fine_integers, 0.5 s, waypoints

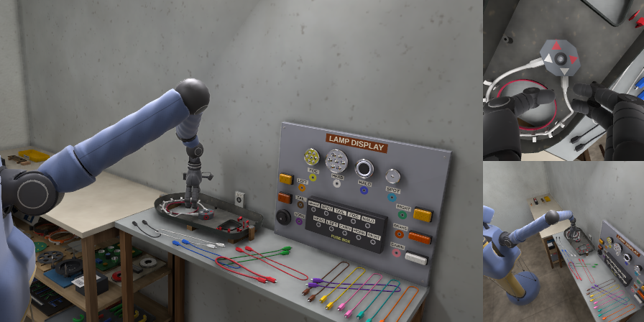R 564 -761 83, 0 1 -100, -96 28 0, 26, tips 0 -25 159, 15 24 160, -15 24 160. Base. Camera -1273 -596 832, 94 -19 -28, -19 -98 4
56448,-76143,8341,-18872,25041,86,2602,0,-2484,15898,1517,2378,16018,-1517,2359,16019,0,0,0

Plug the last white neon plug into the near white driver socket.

57092,-75455,8399,-17991,25685,-96,4320,0,-3684,15998,1517,3578,16218,-1517,3659,16219,1,0,2
